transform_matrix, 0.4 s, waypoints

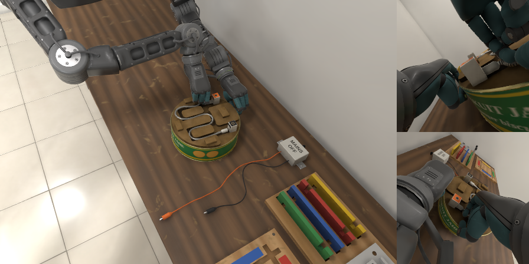R 476 119 78, -10 2 -99, 96 -27 -10, 4, tips 17 33 106, 18 62 108, 6 43 74, -10 40 66. L 593 197 45, 56 -10 -83, -82 13 -56, 0, tips 17 -40 105, 20 -51 107, 7 -44 68, -10 -41 60. Base. Camera 1042 -338 826, -48 38 -79, 60 80 3
right matrix: 0.269 0.958 -0.101 0.476 0.963 -0.268 0.023 0.119 -0.005 -0.103 -0.995 0.078; gripper: 0.004; thumb: 0.017 0.033 0.106; index: 0.018 0.062 0.108; middle: 0.006 0.043 0.074; ring: -0.010 0.040 0.066
left matrix: -0.162 -0.816 0.555 0.593 -0.987 0.131 -0.095 0.197 0.005 -0.563 -0.826 0.045; gripper: 0.000; thumb: 0.017 -0.040 0.105; index: 0.020 -0.051 0.107; middle: 0.007 -0.044 0.068; ring: -0.010 -0.041 0.060
base: 0.000 0.000 0.000

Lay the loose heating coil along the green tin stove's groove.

right matrix: 0.267 0.958 -0.102 0.466 0.964 -0.266 0.023 0.122 -0.005 -0.104 -0.995 0.081; gripper: 0.003; index: 0.019 0.059 0.107; middle: 0.006 0.043 0.073; ring: -0.010 0.041 0.065
left matrix: -0.162 -0.816 0.555 0.593 -0.987 0.132 -0.094 0.196 0.004 -0.563 -0.827 0.045; thumb: 0.018 -0.042 0.105; index: 0.020 -0.050 0.106
